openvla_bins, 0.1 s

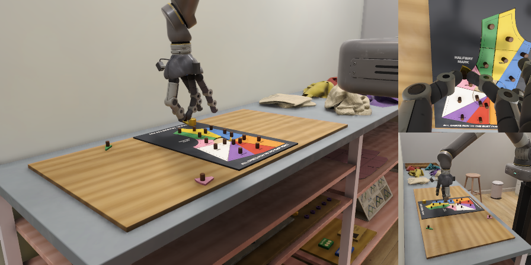R -42 -59 1019, 5 95 30, 67 -25 70, 5, tips 0 -16 175, 30 97 176, 0 13 178, -30 100 174. Base. Camera 315, -3 -96 -26

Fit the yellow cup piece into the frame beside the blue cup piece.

148 129 132 127 112 123 0 128 128 128 128 127 128 128 128 128 128 127 128 128 128 128
